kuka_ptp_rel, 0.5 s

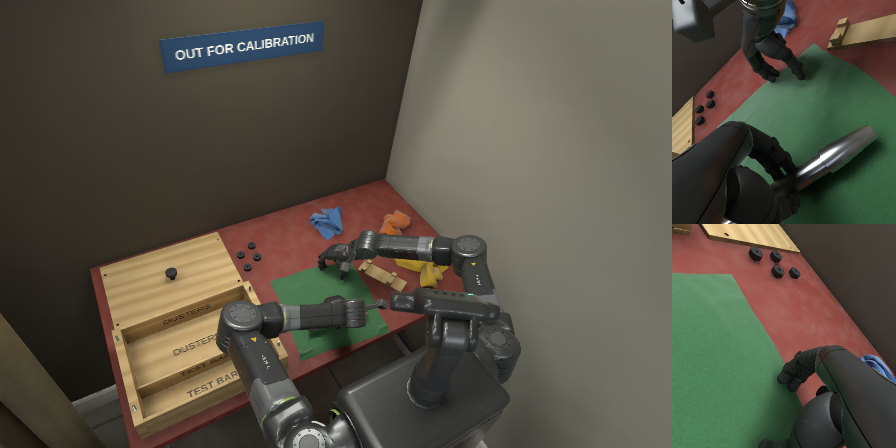R joints 83 39 -102 78 72 -36 23, 599 -181 865, 0 0 -100, 89 46 0, 60, tips 15 9 124, 24 84 125, 6 83 125, -10 40 66, -21 39 59. L joints 85 5 -107 104 42 -79 101, 409 -88 883, 0 0 -100, -99 15 0, 15, tips 14 -32 124, 24 -62 125, 5 -62 125, -10 -42 56, -22 -42 51. Torso joints 321. Base. Camera -194 369 2026, 60 -40 -69, -49 -87 9

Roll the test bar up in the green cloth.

R: PTP_REL {A1 -0.72, A2 -3.37, A3 1.44, A4 -5.70, A5 6.25, A6 0.31, A7 -9.08}
R: GRIP(60.5)
R: SET_middle({middle_x -0.1, middle_y 1.1, middle_z 0.4})
L: GRIP(0.8)
L: SET_thumb({thumb_x -1.4, thumb_y 0.1, thumb_z 0.9})
L: SET_index({index_x -0.6, index_y 1.4, index_z -0.2})
